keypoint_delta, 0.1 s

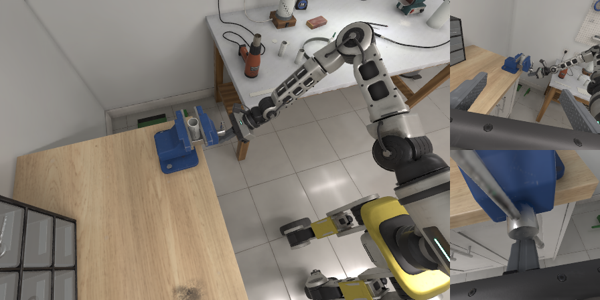R 9 716 414, -76 61 -24, -31 0 95, 0. L 286 342 -130, -57 21 79, 81 1 58, 110. Camera 715, 3 89 46, 100 -3 0

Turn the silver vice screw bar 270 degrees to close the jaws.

R490487528494503520498503521 L499500501
